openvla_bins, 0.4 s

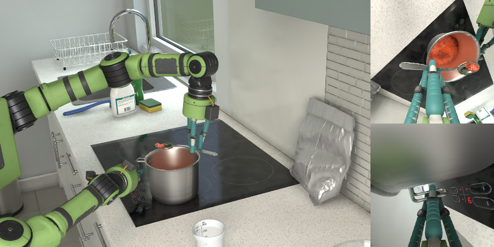R -141 140 1422, 27 -10 96, 47 88 -4, 12. L 25 62 1338, -9 93 35, -98 -1 -21, 17. Camera 710, -6 -93 -37

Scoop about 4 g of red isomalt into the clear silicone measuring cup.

128 128 128 128 128 128 0 130 129 124 128 122 125 0
